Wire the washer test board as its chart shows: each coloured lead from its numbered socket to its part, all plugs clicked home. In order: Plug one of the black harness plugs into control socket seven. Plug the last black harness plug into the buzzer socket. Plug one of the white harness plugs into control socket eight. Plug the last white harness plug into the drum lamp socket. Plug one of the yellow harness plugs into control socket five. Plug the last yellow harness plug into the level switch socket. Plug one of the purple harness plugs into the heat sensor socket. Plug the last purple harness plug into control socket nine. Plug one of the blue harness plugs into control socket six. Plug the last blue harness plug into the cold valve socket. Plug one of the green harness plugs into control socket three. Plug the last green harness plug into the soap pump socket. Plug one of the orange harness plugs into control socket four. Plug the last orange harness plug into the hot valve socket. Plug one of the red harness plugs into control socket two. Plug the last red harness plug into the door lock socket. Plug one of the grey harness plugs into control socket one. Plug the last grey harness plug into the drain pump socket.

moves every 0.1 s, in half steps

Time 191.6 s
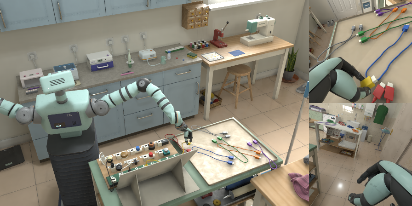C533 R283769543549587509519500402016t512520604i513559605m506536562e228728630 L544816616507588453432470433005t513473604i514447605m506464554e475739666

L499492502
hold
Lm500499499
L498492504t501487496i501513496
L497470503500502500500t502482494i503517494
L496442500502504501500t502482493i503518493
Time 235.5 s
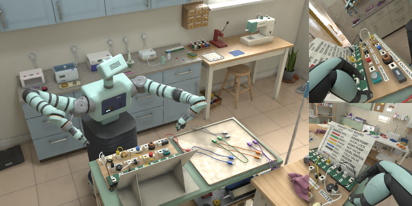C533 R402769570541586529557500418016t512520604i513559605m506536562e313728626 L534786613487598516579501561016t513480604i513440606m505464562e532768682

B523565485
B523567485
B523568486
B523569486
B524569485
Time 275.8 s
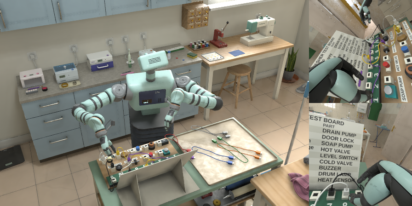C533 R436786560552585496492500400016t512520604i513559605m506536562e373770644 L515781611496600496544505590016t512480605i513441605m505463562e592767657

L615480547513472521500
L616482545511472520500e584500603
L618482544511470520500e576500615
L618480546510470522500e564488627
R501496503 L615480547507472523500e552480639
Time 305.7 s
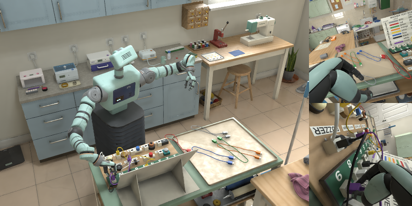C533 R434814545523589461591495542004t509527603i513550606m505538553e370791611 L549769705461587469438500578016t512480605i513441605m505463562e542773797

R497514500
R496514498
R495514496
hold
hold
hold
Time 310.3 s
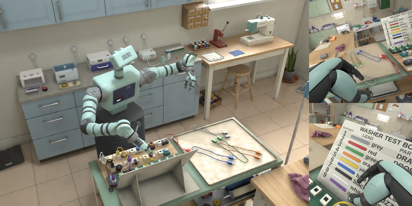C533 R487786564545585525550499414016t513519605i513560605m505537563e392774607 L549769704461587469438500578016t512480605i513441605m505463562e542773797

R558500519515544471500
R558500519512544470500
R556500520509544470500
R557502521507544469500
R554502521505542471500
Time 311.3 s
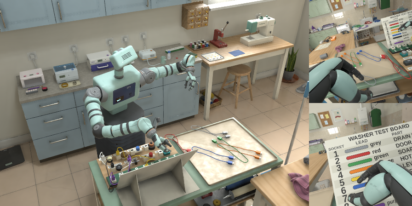C533 R513786571583555492490500400016t513519605i513560605m505537563e408785611 L549769704461587469438500578016t512480605i513441605m505463562e542773797

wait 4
R496496501
hold
hold
hold
B500502499
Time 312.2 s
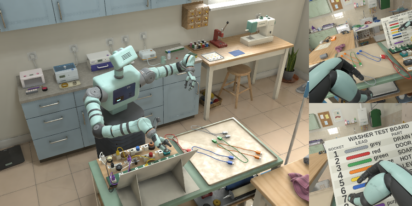C533 R513786571583555492490500400016t513519605i513560605m505537563e408785611 L549769704461587469438500578016t512480605i513441605m505463562e542773797

B502507498
B504515495
B506524493
R505498503 B509532490
B511538488
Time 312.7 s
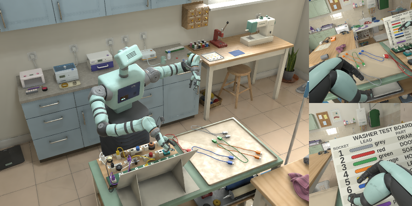C533 R519786573583554489488500401016t513519605i513560605m505537563e415785616 L559768705460587470440500580016t512480605i513441605m505463562e553773798

B512545486
B514551485
B516556483
B517560481
B517563480
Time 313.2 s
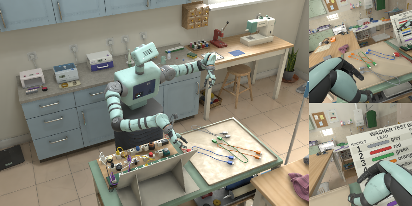C533 R538786578582555484481500402016t513519605i513560605m505537563e435785627 L586769708458587473446500584016t512480605i513441605m505463562e584773801

B518565480
R497496503 B519567480
B519567479
B518566479
B518564480
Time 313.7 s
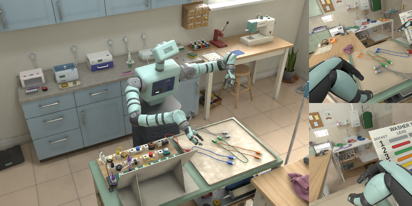C533 R561786584581555478473499404016t513519605i513560605m505537563e462785640 L619769709456587476452500588016t512480605i513441605m505463562e624773801

B517561481
B516557483
B515552484
B513546485
B511540488
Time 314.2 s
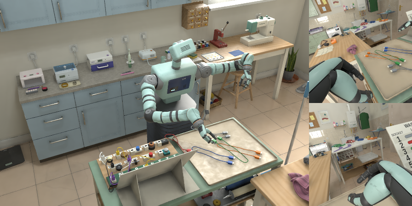C533 R579787586579555472467499405016t513519605i513560605m505537563e484785649 L645769707454586479458500591016t512480605i513441605m505463562e657773799

B509533490
B507526492
B505518494
B502510497
hold
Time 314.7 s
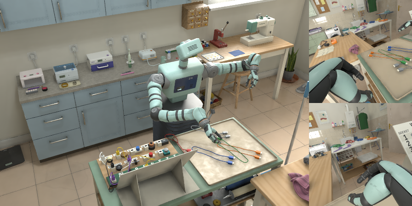C533 R586787587578555471465500406016t513519605i513560605m505537563e494785653 L655769707454587480460500592016t512480605i513441605m505463562e671773798

hold
hold
hold
hold
hold
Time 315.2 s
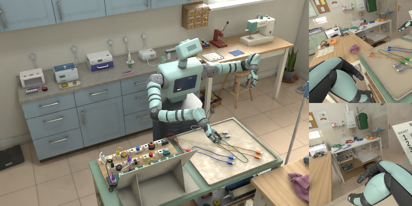C533 R585786587578555471465499406016t513519605i513560605m505537563e494785653 L655769707454587480460500592016t512480605i513441605m505463562e671773798

hold
hold
hold
hold
R502522504
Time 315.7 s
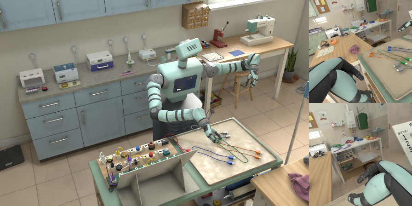C533 R585787587579555471465499406016t513519605i513560605m505537563e494785653 L654769707454587480460500592016t512480605i513441605m505463562e671773798

R507550508500502500500
R511576511
R513594513498502499500e511548516
R517598508e518544516
R520592500e527538518
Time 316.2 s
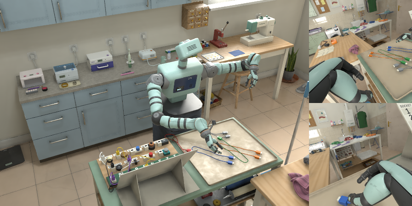C533 R590811589578554469464499407016t513519605i513560605m505537563e497796656 L654769707454587480460500592016t512480605i513441605m505463562e671773798

R521572496500502500500e533526516
R519550495e533514510
R510524497e521506506
R500504500
hold
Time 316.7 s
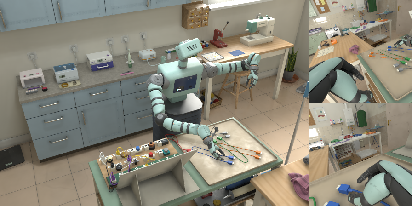C533 R594821588578554469463499407016t513519605i513560605m505537563e502800659 L654769707454587480460500592016t512480605i513441605m505463562e671773798

hold
hold
hold
R500496500
hold
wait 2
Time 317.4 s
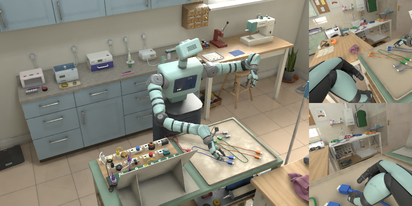C533 R594820588578554469463499407016t513519605i513560605m505537563e503800659 L654769707454587480460500592016t512480605i513441605m505463562e671773798

R505502494498500499500
R511510486500498497500
R515514484500498497500
R515512484
R518510489498500499500
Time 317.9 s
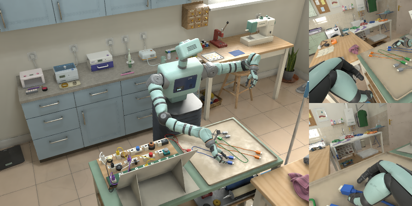C533 R598824584579553469464499407016t513519605i513560605m505537563e508799659 L654769707454587480460500592016t512480605i513441605m505463562e671773798

R518510493
R514508495
R507504498
R501500498
R499498502
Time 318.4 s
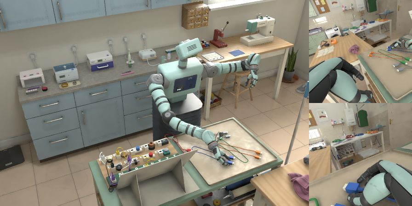C533 R601826582579553469464499407017t514519605i513560605m505537563e515798661 L654769707454587480460500592016t512480605i513441605m505463562e671773798

hold
Rt499503500i500498500
Rt499505500i500496500
Rt499505500i500496500
Rt499505500i500495500
Rt499505500i500495500
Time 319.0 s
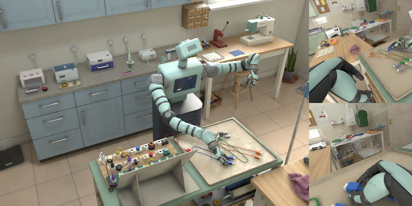C533 R601826582579553469464499407010t514524605i513555605m505537563e515798661 L654769707454587480460500592016t512480605i513441605m505463562e671773798

Rt499505500i500495500
Rt499501500i500498500
Rt499506498i500495498m500500499
Rt499510497i501490497m500500497
Rt500513496i502487496
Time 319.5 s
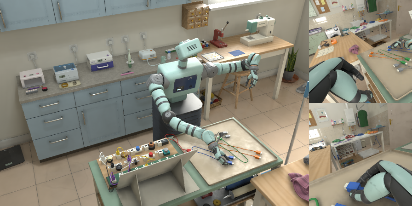C533 R601826582579553469464499407006t514527605i513553605m505537561e515798661 L654769707454587480460500592016t512480605i513441605m505463562e671773798

Ri502488496m500500497
R499494502t500511497i502490497m500500497
R499488502t499507498i500493498
R496476502t499506498i500495498m500500497
R496466502t500506498
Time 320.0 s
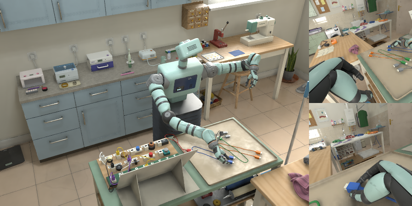C533 R601823582579553469464499407006t513526605i513553605m506537557e514798660 L654769707454587480460500592016t512480605i513441605m505463562e671773798

R498464503m500500498
R496468502i501494499
R496480502
hold
hold
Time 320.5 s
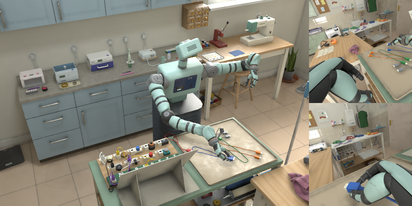C533 R601818582579553469464499407006t513527604i513553606m506537555e513796659 L654769707454587480460500592016t512480605i513441605m505463562e671773798

hold
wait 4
R496472505500498500500t502509498i501491497e498484493
R496442505i501490497m500501499e493472487
R498418506502496501500m500501498e494462485
R501400511502492504500t501510497e497454485
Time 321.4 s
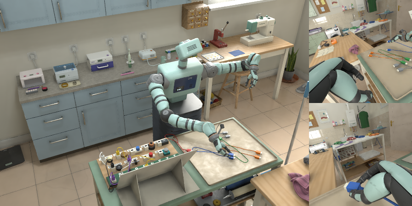C533 R602808583579553471466499406006t514527605i513552605m506538554e511791657 L654769707454587480460500592016t512480605i513441605m505463562e671773798

R503386515501490506500e499444484
R507382520501486508500m500500499e503436487
R507382523501482511500
R509380527501478511500
R512384534502474514500
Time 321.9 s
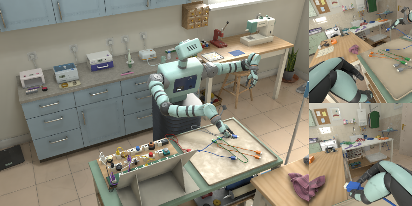C533 R604777589578560483480498402006t514527604i513553605m506538553e511774654 L654769707454587480460500592016t512480605i513441605m505463562e671773798

R516388542499470517500
R521398551497466520500
R527410561496462522500
R527430566495460524500
R529446567493458522500
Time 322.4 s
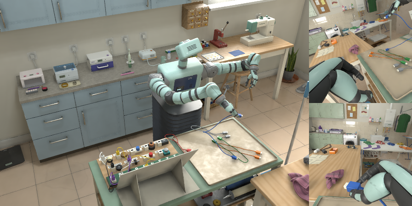C533 R611753604566575505514494401006t514527604i513553605m506538553e520756657 L654769707454587480460500592016t512480605i513441605m505463562e671773798

R531462571490458520500
R531474574487458520500
R531484574485458519500t500510497i502489497
R533490575485458519500t500509497i502490497
R532494577484458518500
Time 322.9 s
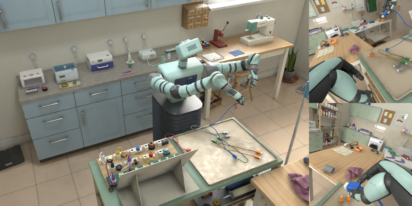C533 R620747624545588518554490416006t514527604i513553605m506538553e529749663 L654769707454587480460500592016t512480605i513441605m505463562e671773798

R532496577482458514500
R532496577480458513500t500510497i501489496
R532496577479458511500t500509498i501490497
R530494579477458510500
R529496577478458509500
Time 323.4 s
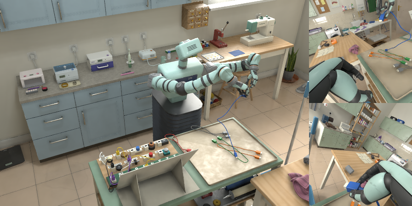C533 R629747645526595513583484447006t514526605i513552605m506538553e537747669 L654769707454587480460500592016t512480605i513441605m505463562e671773798

R527496571480460507500
R523496563480462503500
R518496549484470501500
R510496536489478502500
R503496520
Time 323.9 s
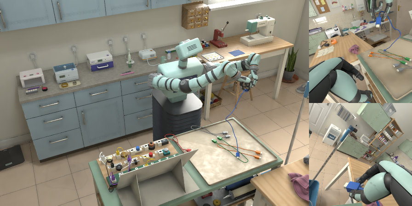C533 R636747660520598504596482478006t514526605i513552605m506538553e543746674 L654769707454587480460500592016t512480605i513441605m505463562e671773798

R498498509498496499500
hold
hold
hold
hold
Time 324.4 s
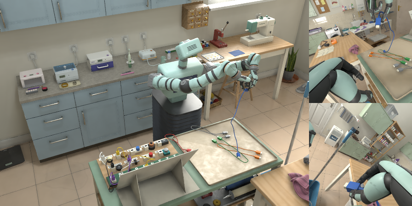C533 R636747661520598504596481480006t514526605i513552605m506538553e543747674 L654769707454587480460500592016t512480605i513441605m505463562e671773798

hold
hold
hold
hold
hold
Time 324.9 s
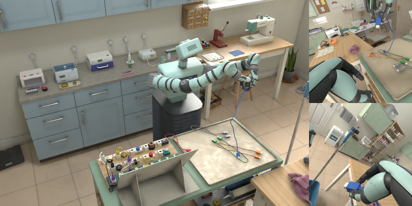C533 R636747661520598504596481480006t514526605i513552605m506538553e543747674 L654769707454587480460500592016t512480605i513441605m505463562e671773798

B501499499
B503492496
B507482490
B511471483
B515460478
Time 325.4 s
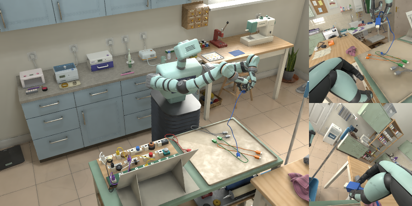C533 R628747653520598503596481477006t514526605i513552605m506538553e534747668 L648769699453586481463500593016t512480605i513441605m505463562e666772788

B518452474
B521446470
B522442467
R499496506 B522441467
B521442468
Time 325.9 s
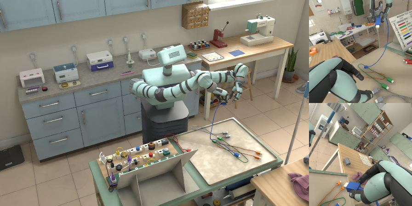C533 R590747620520598501592481466006t514526605i513552605m506538553e499747648 L614769664452587487474500596016t512480605i513441605m505463562e644773752

B520446470
B518452473
B515460477
B511470483
B508481489
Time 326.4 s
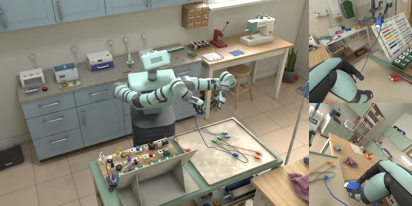C533 R555747598521598500589481458006t514526605i513552605m506538553e469746634 L584769639451587491483500599016t512480605i513441605m505463562e623773724

hold
hold
hold
hold
hold
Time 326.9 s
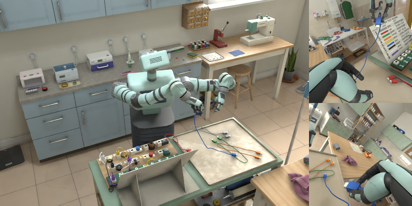C533 R554747598520598499588481457006t514526605i513552605m506538553e467746633 L583769638450586491484500599016t512480605i513441605m505463562e621773722

hold
R495498502
hold
hold
Rt501510497i501491497
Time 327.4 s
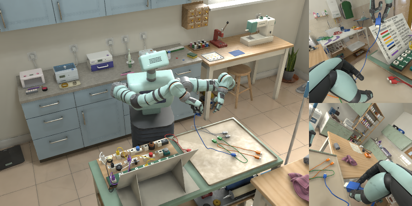C533 R554747597520598499588481457006t514526605i513552605m506538553e467746633 L583769637451587492484500599016t512480605i513441605m505463562e621773722

R495496502
hold
hold
hold
hold
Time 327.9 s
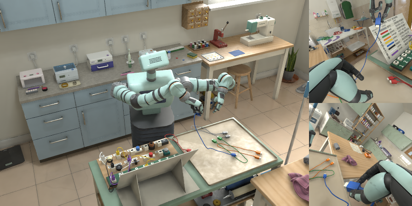C533 R554747597520598499588481457006t514527605i513552605m506538553e467746633 L582769637451587492484500599016t512480605i513441605m505463562e621773722

hold
hold
hold
hold
hold
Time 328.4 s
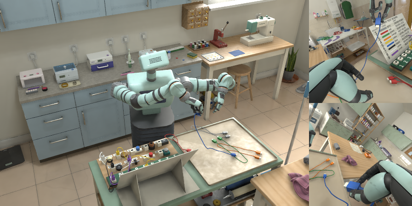C533 R554747597520598499588481457006t514527605i513552605m506538553e467746633 L582769637451587492484500599016t512480605i513441605m505463562e621773722

hold
R476510494496494500500
R452522484493486501500
R429536474490480502500t501511497i502490497
R413546465488476503500t501513496i502488496
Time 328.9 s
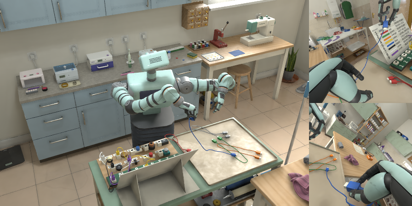C533 R543753592520598495593480469006t514527605i513552605m506538553e458754627 L582769637451587492484500599016t512480605i513441605m505463562e621773722

R404550461486476503500t501515495i503486495
R399552461487476501500t501517494i503484494
R397554460488476502500t501518493i503482493
R398556458488476502500t501520492i502480492
R398556458487476501500
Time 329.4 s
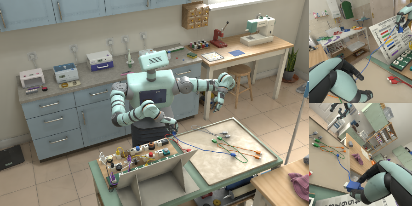C533 R519767582521597488597478490005t514528604i513552605m506538553e438771621 L582769637451587491484500599016t512480605i513441605m505463562e621773722

R398556458487476499500t502520493
R396554458489478500500t502519493
R396554458489478500500
R398556458487478499500
R399556457488476497500
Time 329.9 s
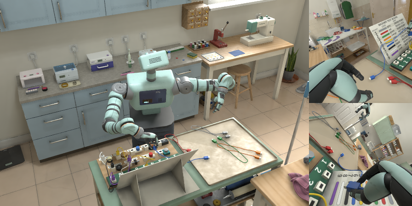C533 R491783569526595481596476514005t514528604i513552605m506538553e422784623 L582769637451587492484500599016t512480605i513441605m505463562e621773722

R399556457488476497500
R404558461488478497500
R421568471490482498500
R444574478492488499500
R468568488496494500500
